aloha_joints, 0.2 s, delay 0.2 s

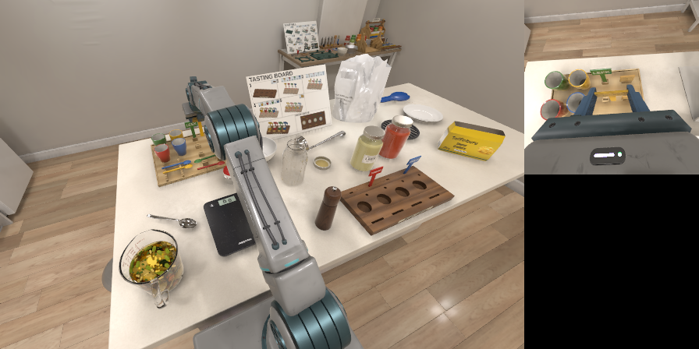R joints -3 51 -4 55 5 32 -3, 875 20 163, 67 1 -74, 2 -100 0, 55. Torso joints 537. Base. Head -24 44. Camera -1 117 642, 66 -29 -69, -41 -91 0
[-0.055, 0.888, -0.068, 0.959, 0.087, 0.562, -0.046, 0.50, 0.537, 0.000, 0.000, 0.000, -0.418, 0.767]

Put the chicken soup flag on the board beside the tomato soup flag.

[0.128, 0.738, 0.029, 1.151, 0.130, 0.528, -0.215, 0.41, 0.537, 0.000, 0.000, 0.000, -0.417, 0.767]
